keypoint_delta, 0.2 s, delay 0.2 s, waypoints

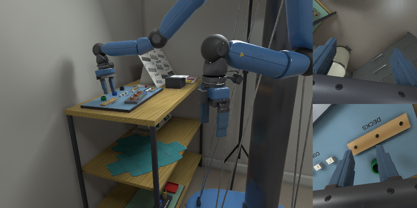R -269 270 1130, 15 98 -13, -64 0 -77, 39. L 155 261 587, 0 100 0, 24 0 -97, 94. Base. Camera 1200, -1 30 95, 100 5 0

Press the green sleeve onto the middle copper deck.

R485501495465504531486504517 L500501500 B500500500
